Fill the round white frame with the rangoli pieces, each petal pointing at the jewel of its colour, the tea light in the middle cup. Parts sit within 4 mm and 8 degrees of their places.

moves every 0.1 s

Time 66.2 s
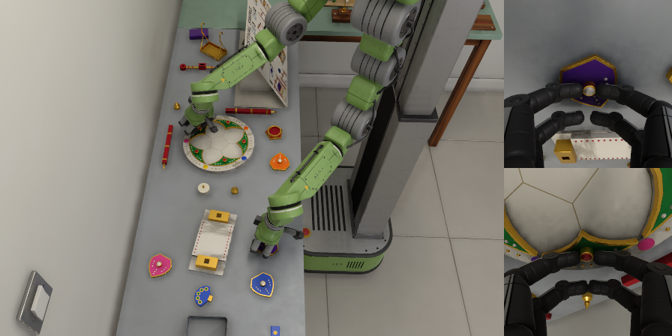C555 R450813510479593529423502436013t518485631i518514631m482507628r482492628e523722528 L505817401477597507470500405012t518515630i518487630m482489630r482510630e567742456

Rt500494500i500506499m500508500r500492500 Lt500495497i500508495m500506496r500494496
Ri500506500m500511502r500490502 Lt500494498i500509497m500505498r500494498
Rt500497499i500505500r500491502 Lt500495499i500507498m500502500r500498500
Rm500506502r500494502 Lt500497500i500505499m500499502r500501502
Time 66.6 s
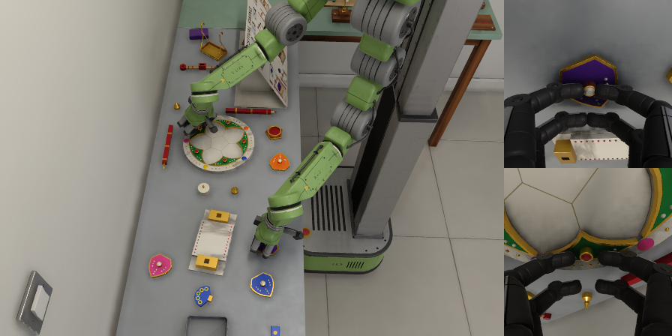C555 R450813510479593529423502436024t518479631i518519631m482517629r482483629e524722528 L505817401477597507470500405010t518514630i518488630m482493627r482506628e567742456

Rm500503501 Lt500498499i500504498m500498501r500502501
R501496501 L501497502i500504498
R501490501 L500490502
R503479501500499500500 L499483505500502501500
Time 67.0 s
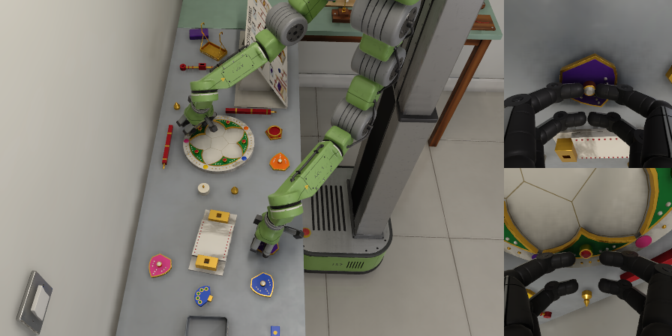C555 R450812510479593529423502436025t518479630i518520631m482520630r482480630e525723529 L505816401477597507470500404011t518514630i518488631m482491628r482508629e567742456

R507466501500497500500 L497477513500505501500
R514457500500495499500 L493476526500509500500
R523454499499494499500 L487477541500513500500m500501500
R532456498499493499500 L483482553500517500500t500496498i500505497r500499499
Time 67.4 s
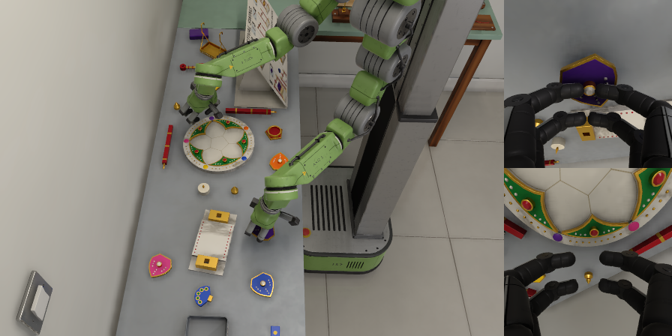C555 R455795509477594526427501431025t518479630i518520631m482520630r482480630e535729534 L501806411478597510459500409011t518514630i518488631m482491628r482508629e570741460

R538461498500492499500 L481486559500521500500i500506497m500502499r500498499e509501507
R542465498500492499500 L480490561501523500500t500495498i500507497m500503499r500497499e506503502
R545470498500491499500 L480494562501524500500i500508496r500497499
R548474501500491498500 L479496562501526500500t500494497i500509495m500503498r500497498
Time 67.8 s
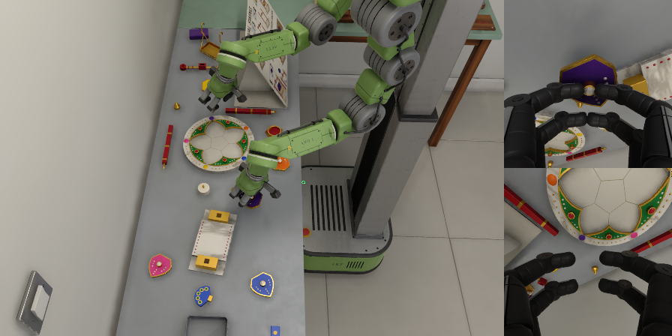C555 R472780508475594522436501423025t518479630i518520631m482520630r482480630e549732540 L493802436483597515432500426010t518514631i518488631m482493628r482506628e573741461

R550478505500491498500 L479498563501527501500
R551482509500491498500e536498524 L479498563502527501500e493501497
R552485513500490498500 L479499564502527500500r500498499
R551488518499490498500 L478499564501527500500
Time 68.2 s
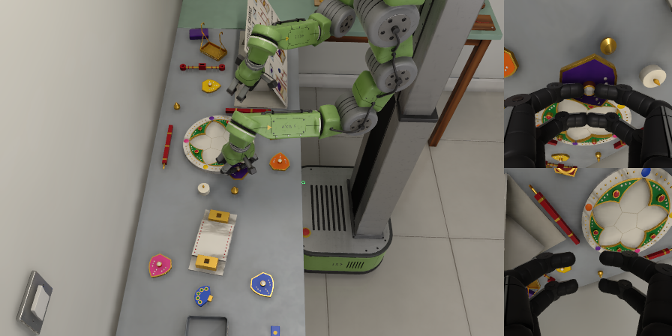C555 R493772511473595517448501415025t518479630i518520631m482520630r482480630e565732551 L484801463490597522409500458010t518514630i518488630m482493627r482506627e567742460

R549492523499491498500 L479500564501526500500
R548496527500491498500 L479500563501525500500
R547499531500491498500 L479499563501524500500
R544505533500492498500 L480500561501521501500
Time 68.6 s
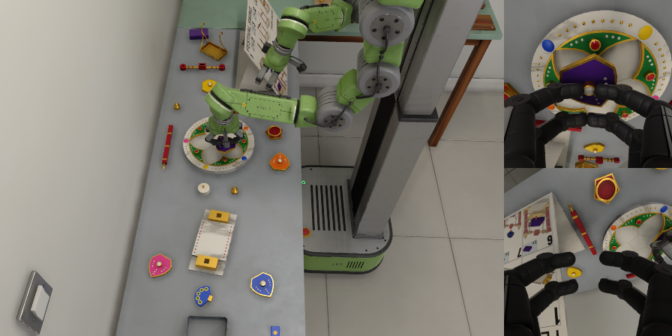C555 R513769522473596512460500408025t518479630i518520631m482520630r482480630e582731567 L475802489499597524400501493010t518514630i518488630m482493627r482506627e552740463

R540512533500493499500 L482503555501518501500
R535519530500494499500 L485506546501514500500
R526523523500495499500 L488510535501510500500
R517523514501496499500 L492512522501507501500
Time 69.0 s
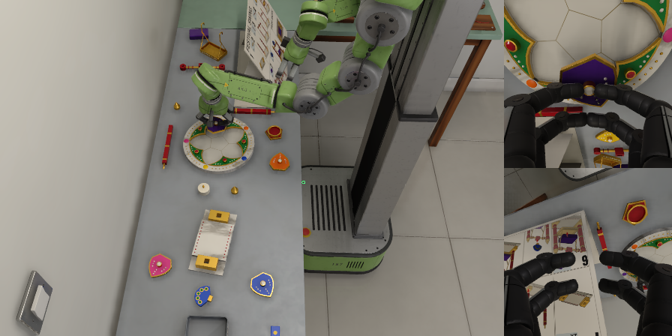C555 R527777534473596509468500405025t518479630i518520631m482520630r482480630e597729582 L469804509504597524401501514010t518514630i518488630m482493627r482506627e539736470

R509517506 L497512510
R504511501 L499509502
R502504499500500500500
hold
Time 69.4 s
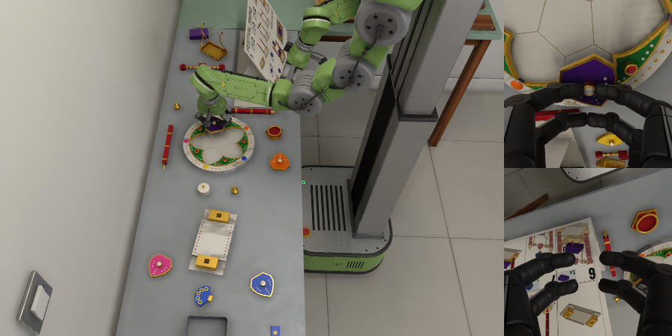C555 R529782536474596509470501405025t518479630i518520631m482520630r482480630e599729585 L468808512504597524402500517010t518514630i518488630m482493627r482506627e537736472

L501499500
R501500500
L501502499500501500500
L501506498
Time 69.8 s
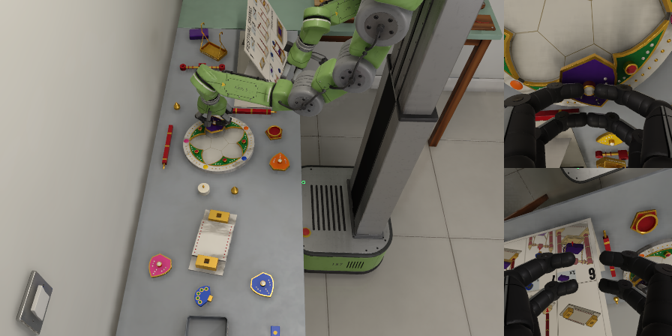C555 R529782536474596509470501405025t518479630i518520631m482520630r482480630e599729585 L468809512504597524402500518010t518514630i518488630m482493627r482506627e537736472

L501508498
L500507498
L501505499
L501503500
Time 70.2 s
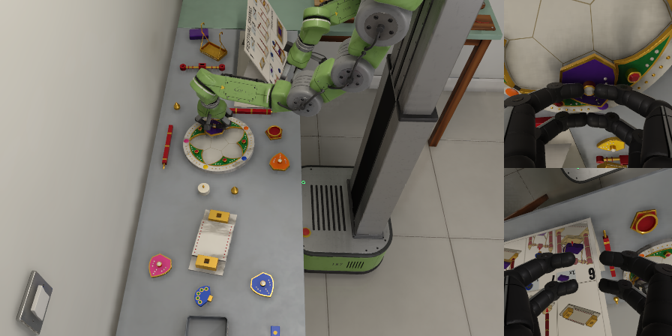C555 R529782536474596509470501405025t518479630i518520631m482520630r482480630e599729585 L468812512505597524402500518010t518514630i518488630m482493627r482506627e536736472

L501504500
L501504501
L501504502
L500502501
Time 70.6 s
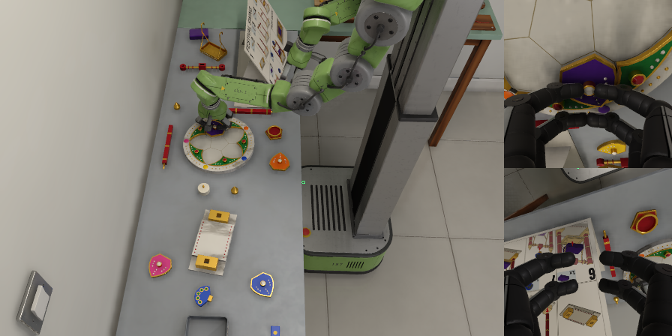C555 R529782536474596509470501405025t518479630i518520631m482520630r482480630e599729585 L468814512505597524402500518010t518514630i518488630m482493627r482506627e536736472

L500501500t500497499i500505498m500501500r500499500
L500501500t500499500i500501500m500501500r500499500
L501501500t500501500i500499500m500499500r500501500
Lt500502500i500499500m500498500r500502500
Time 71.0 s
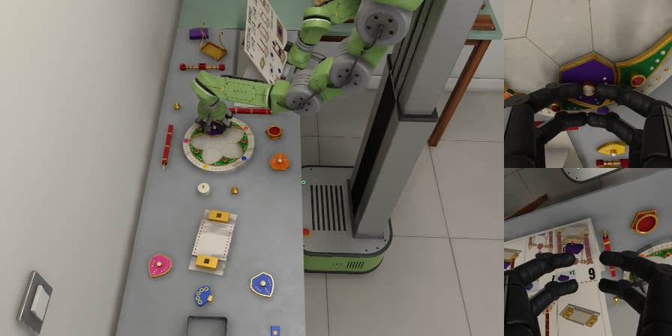C555 R529782536474596509470501405025t518479630i518520631m482520630r482480630e599729585 L467814512504597524402500518012t518514630i518487631m482492628r482507628e536736472

Lt500503500i500498500m500497500r500503500
Lt500503500i500497500m500497500r500503500
Lt500508501i500492500m500491501r500510501
Lt500508501i500491500m500491502r500510502
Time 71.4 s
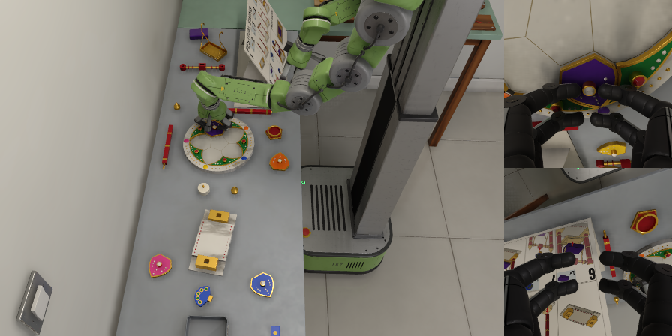C555 R529782536474596509470501405025t518479630i518520631m482520630r482480630e599729585 L468815512504597524402500518021t518519630i518483630m482486628r482513628e536736472

Lt500507501i500491501m500492502r500509502
Lt500505501
Lt500504502r500503501
L501495499t500502501
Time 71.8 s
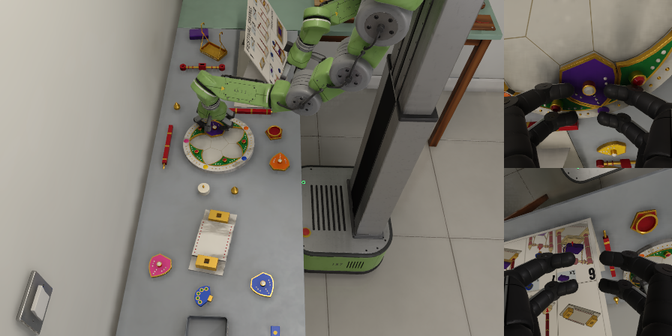C555 R529782536474596509470501405025t518479630i518520631m482520630r482480630e599729585 L468814512504597524402500518032t518525631i518477630m482481630r482520630e536736472

L501488498t500501501m500499501
L503482492500498500500t500497500i500502500
L506480483500495500500t500496500i500503500
L509482470500491500500t500496499i500503500
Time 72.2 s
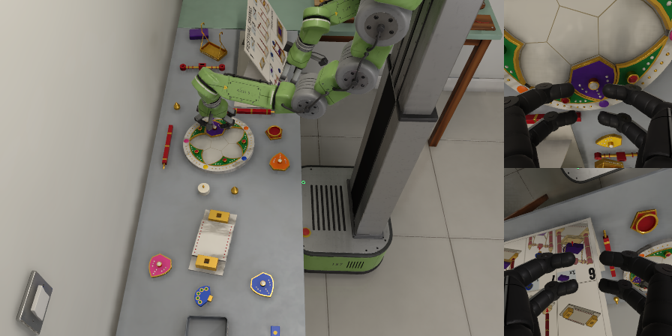C555 R529782536474596509470501405025t518479630i518520631m482520630r482480630e599729585 L469807507503597524401500513029t518522631i518478631m482480631r482520630e539737470

L512484458500487500500i500502500
L514489450500484500500
L514493448500483500500
L514496448499483499500
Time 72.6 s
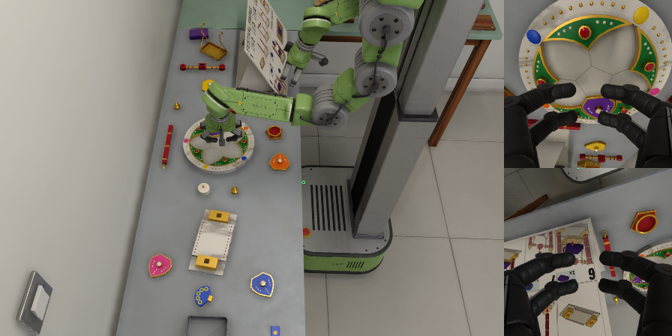C555 R529782536474596509470501405025t518479630i518520631m482520630r482480630e599729585 L474803487497597525401499490026t518521630i518479631m482480631r482520630e551740463

L514498449499482499500
L514499450500483500500
L514500451500484500500
L512500457499487500500
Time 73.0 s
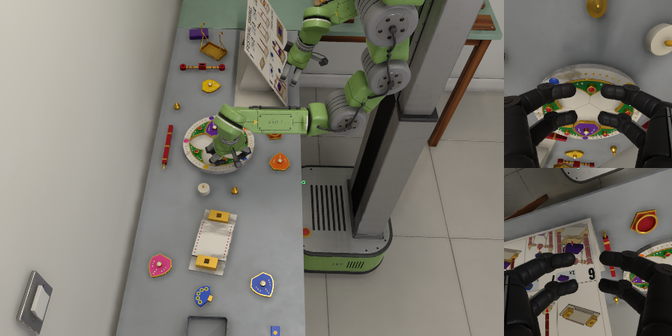C555 R529782536474596509470501405025t518479630i518520631m482520630r482480630e599729585 L480802466491597524406500466026t518521630i518479631m482480631r482520630e561741459

L510501464499491499500
L507500475499494500500
L505500484499496500500
L502500492
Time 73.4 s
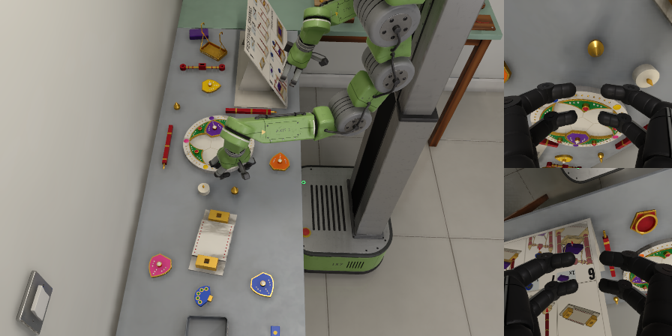C555 R529782536474596509470501405025t518479630i518520631m482520630r482480630e599729585 L482803456490597522409500459026t518521630i518479631m482480631r482520630e564741459

hold
hold
hold
B500503500
B501512500
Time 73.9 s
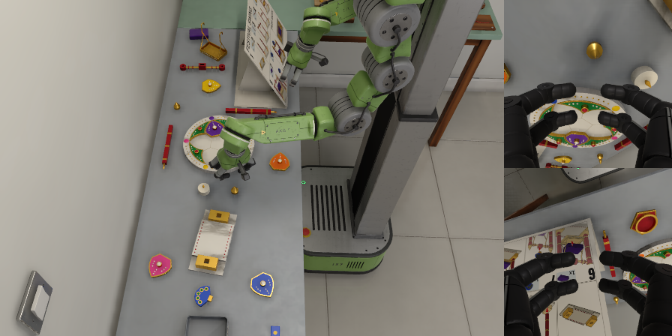C555 R529782536474596509470501405025t518479630i518520631m482520630r482480630e599729585 L482803456490597522409500459026t518521630i518479631m482480631r482520630e564741458

B501526499
B502539499
B502548499
B502552499
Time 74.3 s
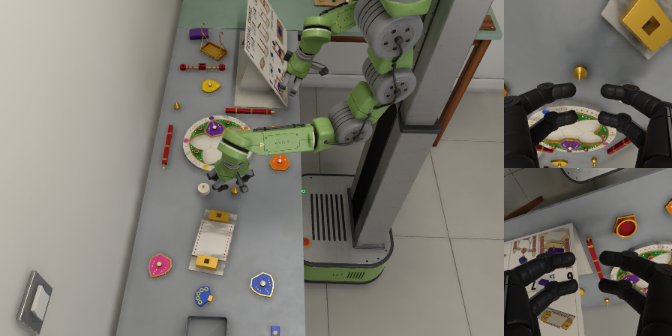C555 R528782522474596509470500405025t518479630i518520631m482520630r482480630e598729570 L481802442490597522409499459026t518521630i518479631m482480631r482520630e562741444

B502549499
B502541499
L502498505 B501528499
B500513500
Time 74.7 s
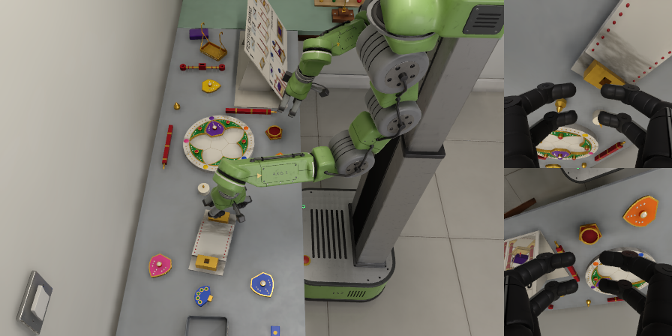C555 R526782502474596510470502405025t518479630i518520631m482520630r482480630e597729552 L479803422490597523409500459026t518521630i518479631m482480631r482520630e561741426

hold
hold
hold
hold
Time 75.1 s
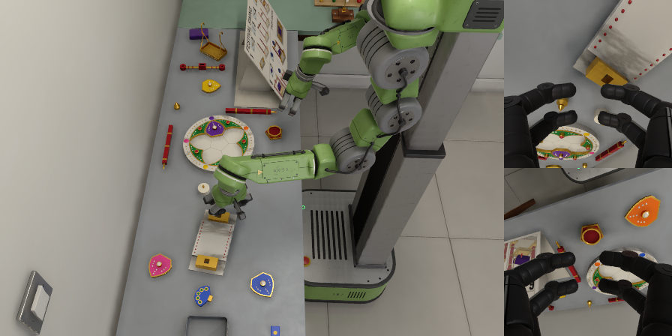C555 R527782504474596509470500405025t518479630i518520631m482520630r482480630e597729552 L480802425490597521409499459026t518521630i518479631m482480631r482520630e561741426

hold
hold
hold
hold
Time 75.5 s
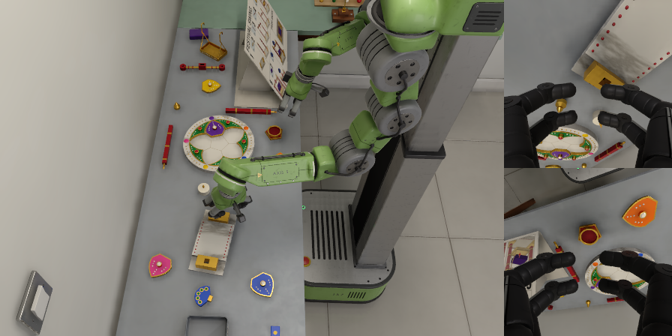C555 R527782502474596509470501405025t518479630i518520631m482520630r482480630e597729552 L480803423490597522409500459026t518521630i518479631m482480631r482520630e561741426

hold
hold
R498500494500499500500
R495501485500498500500
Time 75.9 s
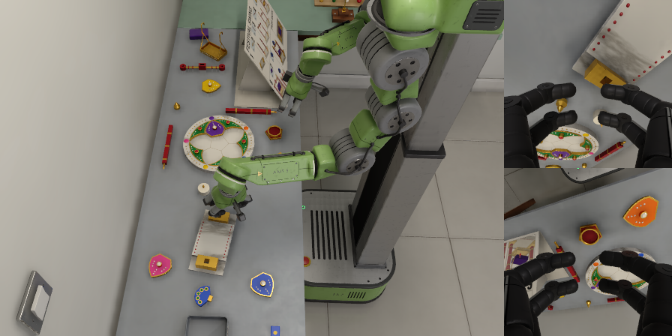C555 R526782502474596509470501405025t518479630i518520631m482520630r482480630e596729551 L480803424490597522409500459026t518521630i518479631m482480631r482520630e561741426

R491504473500496500500
R487508464499493499500
R485515458499491498500
R485522458499489498500
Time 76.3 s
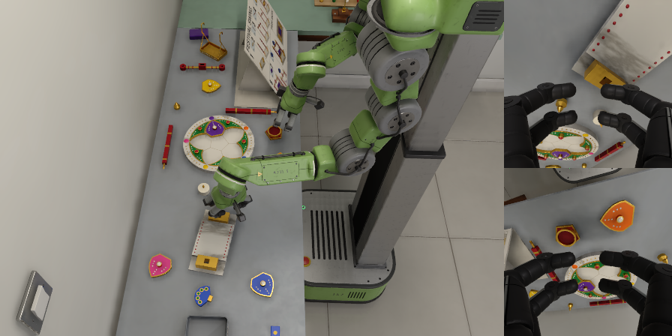C555 R521786488474596506479501402025t518479630i518520631m482520630r482480630e586734543 L480803423490597522409500459026t518521630i518479631m482480631r482520630e561741426

R487530463499489499500
R490536470499490499500
R494536481499492499500
R497532490498494499500
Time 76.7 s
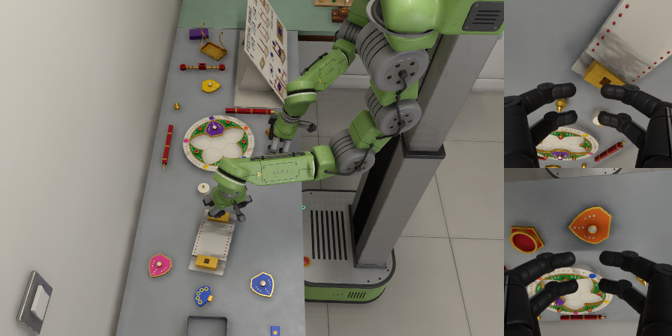C555 R516800475476597503493501400025t518479630i518520631m482520630r482480630e578739535 L480803423490597522409500459026t518521630i518479631m482480631r482520630e561741426

R500524497498497500500
R501515500
hold
R501502501
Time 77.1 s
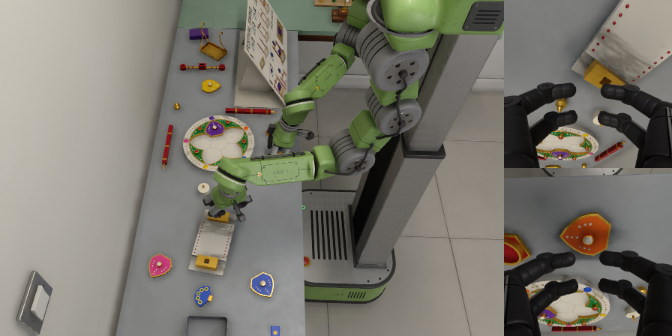C555 R516807474476597501496500400025t518479630i518520631m482520630r482480630e578740534 L480803423490597522409500459026t518521630i518479631m482480631r482520630e561741426

hold
hold
R501507500
R501514499501499500500
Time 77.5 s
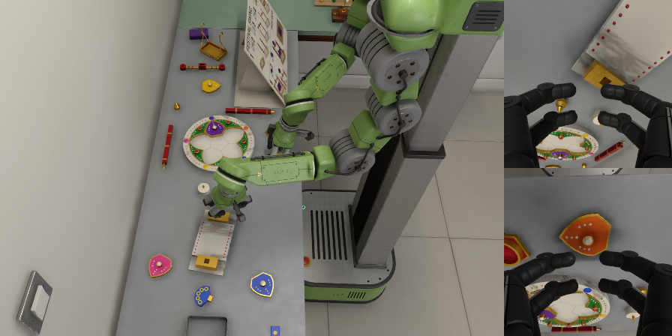C555 R516808474476597501496500400025t518479630i518520631m482520630r482480630e578740534 L480803423490597522409500459026t518521630i518479631m482480631r482520630e561741426

R501517500
R501517500t500504501i500497500m500498501r500502501
R501513500t500506501i500495500m500495501r500504501
R501509501i500495500m500495500r500505500
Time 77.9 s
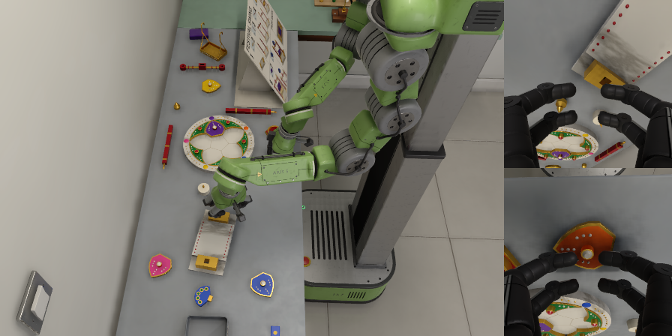C555 R516815474476597502496501400020t518483631i518518631m482518631r482481631e577741533 L480803423490597522409500459026t518521630i518479631m482480631r482520630e561741426

R501505501t500504500i500495500m500494500r500505500
R501503500t500503500i500495500m500494500r500505500
R501501500i500495500m500495500r500505500
Rt500499499i500499499m500499499r500501499
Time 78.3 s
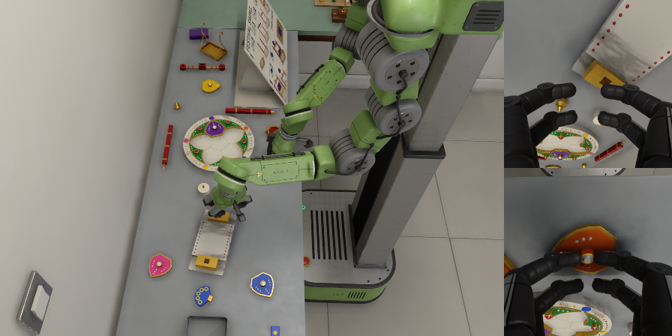C555 R516817474476597501497501400012t518486631i518514631m482511631r482487631e577742533 L480803423490597522409500459026t518521630i518479631m482480631r482520630e561741426

Rt500501498i500496497m500497497r500503497
Rt500503497i500493496m500495496r500505496
Rm500494496r500506496
Rt500505498m500495498r500505498
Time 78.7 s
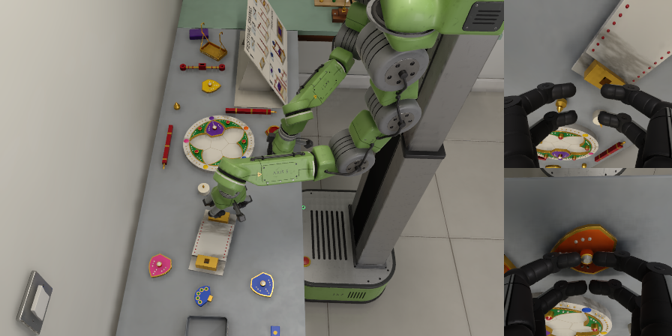C555 R516817474476597501497501400011t518486630i518512630m482507627r482492627e577742533 L480803423490597522409500459026t518521630i518479631m482480631r482520630e561741426

R501496501t500502500i500497500m500501502r500499502 L502497498
R500489501500501500500 L504494494500498500500
R496483504500504500500i500497499m500501501 L507493485500496500500
R489481510500508500500i500496498 L512493474500493500500
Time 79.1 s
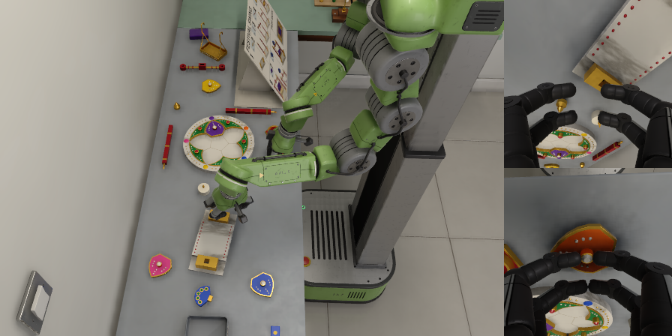C555 R515813474476597502494500400011t518486630i518513631m482508629r482491629e577741533 L481801420489597522410500457026t518521630i518479631m482480631r482520630e562741426

R478482519500515500500 L516495464500489500500
R465485529500524501500 L519497458500486500500
R457490535500532501500 L520499455500485500500
R453495539501536500500t500503498i500495497m500499499r500501499 L520500454499484500500
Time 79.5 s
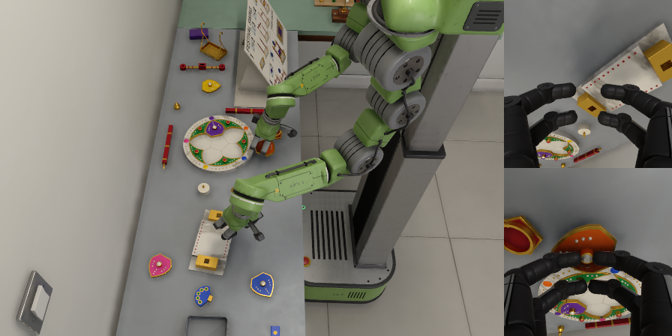C555 R502807486478597508463500407011t518486631i518513631m482507629r482491629e575741529 L488800403485597520419500441026t518521630i518479631m482480631r482520630e566741426

R454497538501535500500t500504498i500494497m500498499r500502499 L520500455499483499500
R458498535501530500500i500493496m500497498r500503498 L520501455499483499500
R466499529501523500500t500505497r500503498 L519503456499484500500
R474500523501517501500i500492496m500497498r500504498 L518506459499486500500
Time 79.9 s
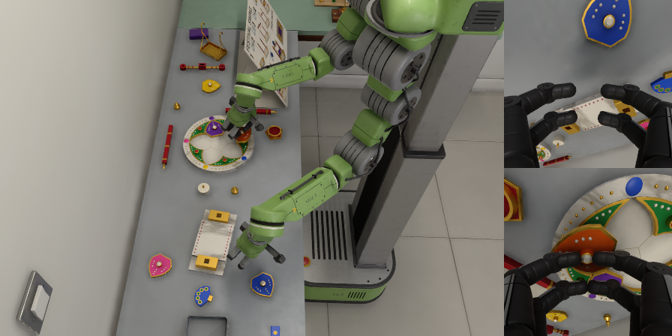C555 R485807500485597517427501432010t518486630i518512630m482506628r482493628e564741522 L496800384481597516436500423026t518521630i518479631m482480631r482520630e566741425

R482502517501511501500 L516508465499489500500
R490505510t500506498i500490496m500496499r500504499 L513511474499492499500
R497505504500502500500i500492496m500497499r500503499 L508513484499495499500
R500502501t500504499i500494498m500499501r500500501 L503511493
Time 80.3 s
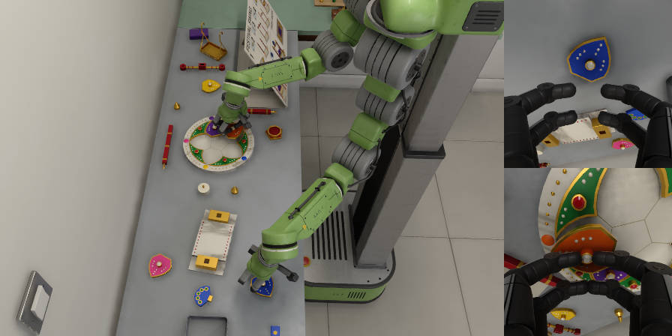C555 R479808505486597519420501440010t518487631i518512631m482506628r482493628e559741521 L501805372480597514446500416026t518521630i518479631m482480631r482520630e564741422

R501500501500500501500t500503499i500495498m500500501 L502507498
R501500501
L501500501
hold
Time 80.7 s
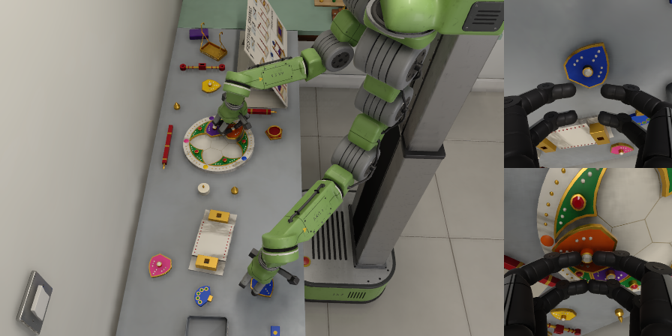C555 R479809505486597519420500440010t518486631i518512631m482506629r482493629e560741521 L501807371480597513446500416026t518521630i518479631m482480631r482520630e563741422

hold
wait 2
L501499502
hold
hold
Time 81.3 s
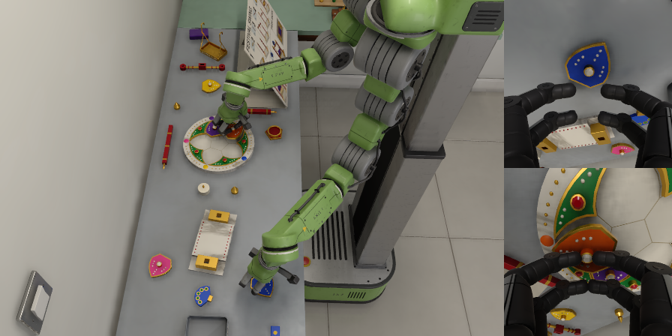C555 R479809505486597519420500440010t518486631i518512631m482506629r482493629e560741521 L501807372480597513446500416026t518521630i518479631m482480631r482520630e564741422

hold
R500501500501498498500 L500507499
R500503499503497496500 L500515499500499501500
R500503499 L501518500
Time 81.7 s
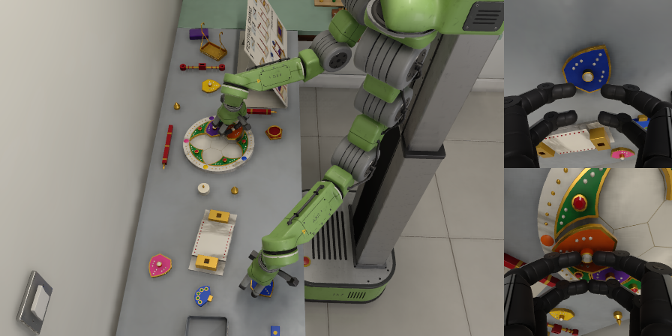C555 R479810505488597522422505438010t518486631i518512631m482506629r482493629e558741520 L501811371479597513447500415026t518521630i518479631m482480631r482520630e563742422

R500503500 L501516500t500498500i500503500m500503500r500498500
R501504501 L501513500500500500500t500496500i500505500m500505500r500495500
R502504501 L501508501t500496500i500505500m500505500
R502504501 L501504501t500496500i500505500m500505500r500495500
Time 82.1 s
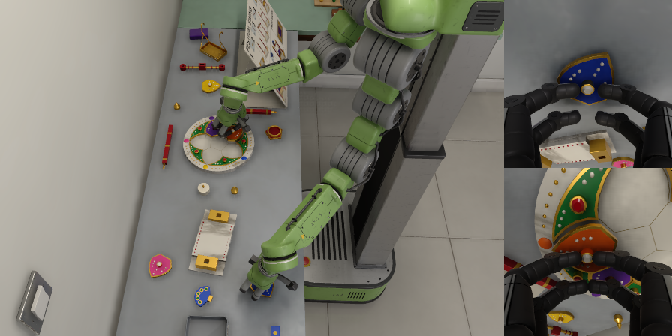C555 R479811505489597522422505438010t518486631i518512631m482506629r482493629e557741520 L501817371479597513447500415018t518517630i518484631m482484631r482516630e563742421

R501504501 L501502501t500497500i500505500m500505500r500495500
R501504501 Lt500497500i500505500m500505500r500495500
R502504501 Lt500497500i500505500m500504500r500495500
R502503501 Lt500500499i500502499m500502498r500499499
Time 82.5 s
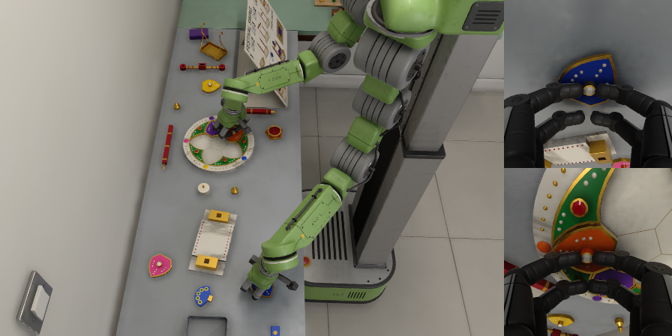C555 R479813505489597522422505438010t518486631i518512631m482506629r482493629e557741520 L501817371479597513447500415011t518515631i518487631m482490631r482510630e563742421

R501502501t500503499i500496498 Lt500498498i500504497m500504497r500497498
R500502501t500501500i500499500 Lt500496497i500507495m500506496r500495496
Rt500499500i500501500m500501500r500499500 Li500507496
Rt500499500m500502500r500498500 Lt500495499i500507498m500504499r500496499
Rt500498500i500502500m500503500r500497500 Lt500497500i500504499m500500501r500500501
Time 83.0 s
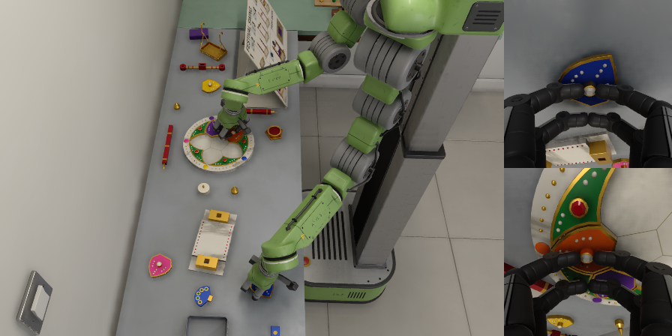C555 R479814505488597522422505438013t518485632i518513631m482507629r482492629e557741520 L501817371479597513447500415010t518514630i518488630m482494628r482507627e563742421

Rt500497500i500503500m500503500r500497500 Lt500498500
Rt500494499i500506500m500508500r500493500
Rt500492500i500510500m500511501r500490501
Rt500495499i500509500
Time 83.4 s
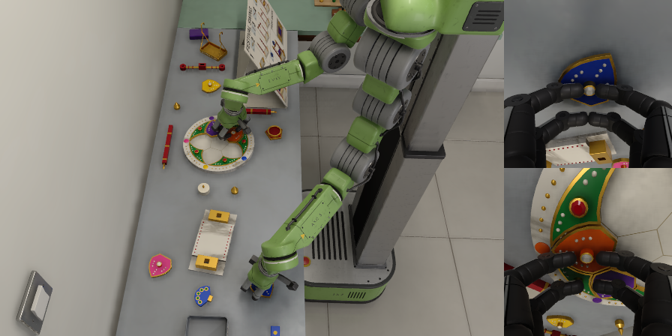C555 R479814505488597522422505438023t518479631i518518630m482514630r482485630e557741520 L501817371479597513447500415011t518514630i518488630m482493629r482508629e563742421

R502500501t500500499i500508500
hold
Rt500502500
hold
Ri500501501
Ri500500501
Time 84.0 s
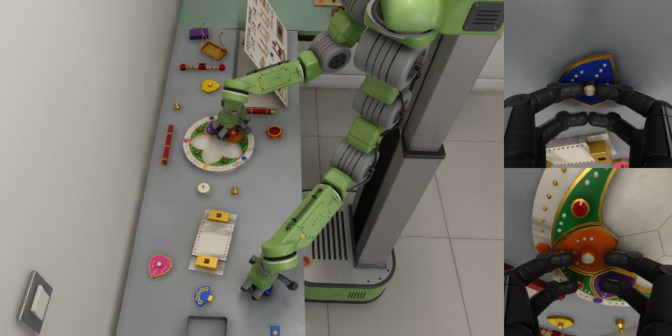C555 R479814505488597522422505438029t518479631i518524630m482520630r482480630e557741520 L501817371479597513447500415011t518514630i518488630m482493629r482508629e563742421

R500497501500499500500 L501496501
R500491501i500499501 L501489501
R500485501500493500500i500497501 L499481506
R498482501500483500500 L498477516500499500500
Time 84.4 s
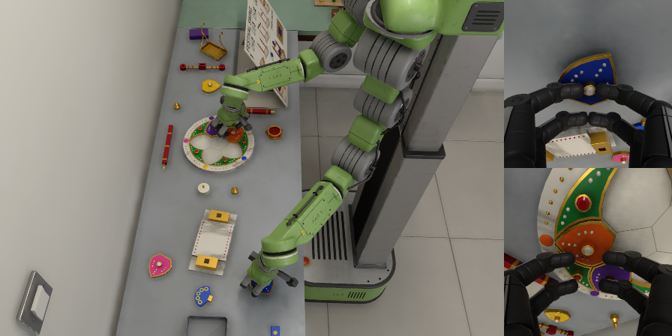C555 R479810505487597521427505432028t518479631i518523631m482520630r482480630e558741520 L501812373479597513447500415011t518515631i518488630m482493629r482508629e564742422

R495483501500473500500i500497500 L495476530500497500500
R490484501499466501500 L492479543500496500500t500496498i500505498
R488487502499462500500 L490483551501496500500i500506497m500502499r500498499
R486489502500461500500 L490488553501496501500
